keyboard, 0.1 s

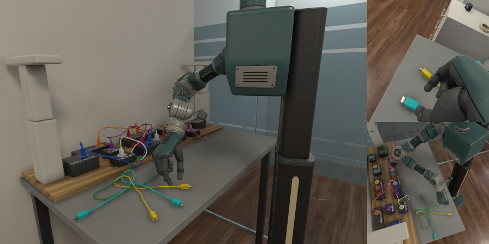R -30 322 614, 20 96 -18, -66 0 -75, 14, tips 15 27 124, 15 69 125, 6 44 74, -10 40 66, -22 40 59. Base. Camera 402, 0 23 97, 100 1 0

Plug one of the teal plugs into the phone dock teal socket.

> f6 x1 thumb 0 -3 1 index 0 2 1 ring 0 0 2
